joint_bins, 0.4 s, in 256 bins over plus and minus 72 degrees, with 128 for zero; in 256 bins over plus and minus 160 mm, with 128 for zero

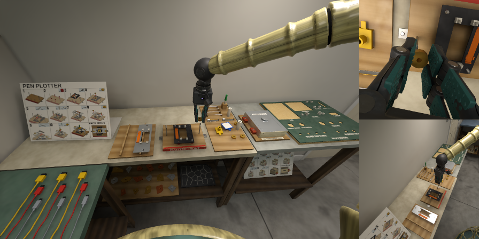R joints 140 31 41 112 -54 -63 -118, 666 -131 136, -1 -1 -100, 13 99 -1, 20. Torso joints 530. Base. Head -3 39. Camera 137 -3 550, 78 -4 -63, -5 -100 0

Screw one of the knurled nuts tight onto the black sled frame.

113 116 142 115 125 125 93 1 128 128 128 128 128 128
